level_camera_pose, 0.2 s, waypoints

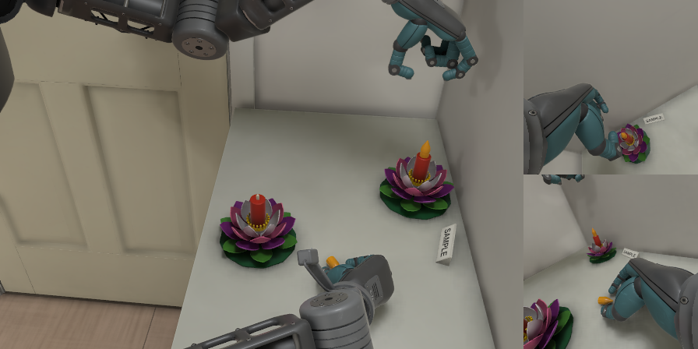R 117 629 535, -30 64 70, 92 0 39, 16, tips 15 25 124, 15 68 125, 6 43 74, -10 40 66. L 242 402 696, -1 100 -6, -99 0 10, 25, tips 16 -19 107, 16 -75 107, 6 -43 74, -10 -40 66. Base. Camera 647, 0 64 77, 100 0 0
R529657384470564570592500539016t500500500i500500500m500500500r500500500 L560601424499600494401500510025t500500500i500500500m500500500r500500500 B500500500

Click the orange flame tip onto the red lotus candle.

R529658385471565570592499539015t500502500i500499500m500500499 L561601424499600494401500510025t500499500i500500501r500500499 B499500500
